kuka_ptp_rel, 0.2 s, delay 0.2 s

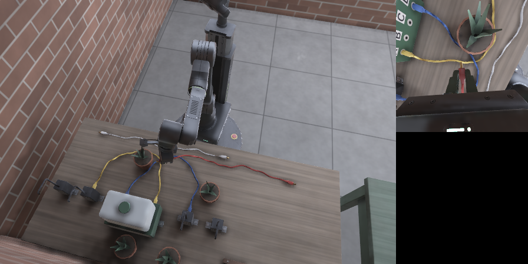R joints -11 15 75 -12 85 69, 517 -20 960, 14 -19 -97, -84 -55 -2, 13. Torso joints 200. Base. Camera 860 277 1981, -45 -18 -88, -36 93 0

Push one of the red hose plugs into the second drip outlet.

PTP_REL {A1 0.16, A2 2.98, A3 -3.21, A4 -0.58, A5 -0.43, A6 -8.56}
GRIP(0.0)
